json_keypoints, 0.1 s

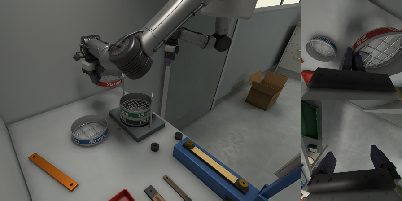R 240 -140 167, 0 0 -100, 0 -100 0, 94. L 503 253 164, 0 0 -100, -32 -95 -1, 5. Base. Camera 25 907 593, 24 -79 -56, -94 -33 6
{"right": {"points": [239.8, -140.5, 287.2, 239.8, -83.4, 167.2, 239.7, -197.4, 167.1]}, "left": {"points": [502.3, 252.9, 284.1, 498.8, 241.5, 164.0, 506.9, 265.4, 164.1]}, "base": [0.0, 0.0, 0.000]}

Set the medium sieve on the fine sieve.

{"right": {"points": [239.5, -140.3, 287.1, 239.5, -83.3, 167.1, 239.5, -197.3, 167.1]}, "left": {"points": [493.0, 259.1, 348.0, 488.8, 249.7, 228.0, 496.3, 268.6, 228.0]}, "base": [0.0, -0.1, 0.000]}
